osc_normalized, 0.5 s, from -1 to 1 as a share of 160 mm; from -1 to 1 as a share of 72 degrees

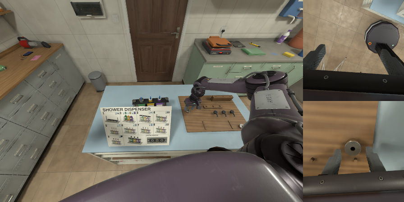R 478 -460 52, 1 0 -100, 18 98 0, 49. L 326 483 458, 0 0 -100, 0 -100 0, 110. Base. Head -17 52. Camera 127 -23 753, 59 -18 -79, -30 -95 0

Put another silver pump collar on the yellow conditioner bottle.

[0.003, 0.001, -0.027, 0.000, 0.000, 0.000, 0.12, 0.000, 0.000, 0.000, 0.000, 0.000, 0.000, -1.00, 0.000, 0.000, 0.000, 0.000, 0.000]
